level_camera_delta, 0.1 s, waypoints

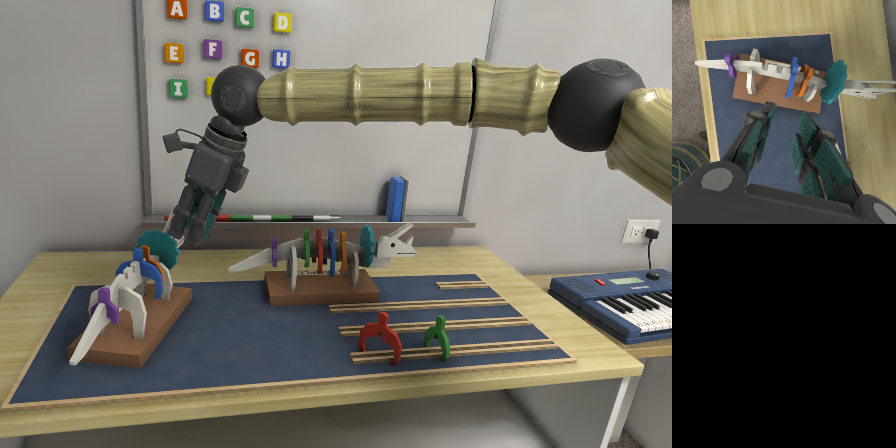R -213 282 745, -34 94 7, 17 -1 99, 32. Base. Camera 485, 3 33 94, 100 -8 0

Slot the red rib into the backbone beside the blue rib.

R555497490500507506500 B500500500
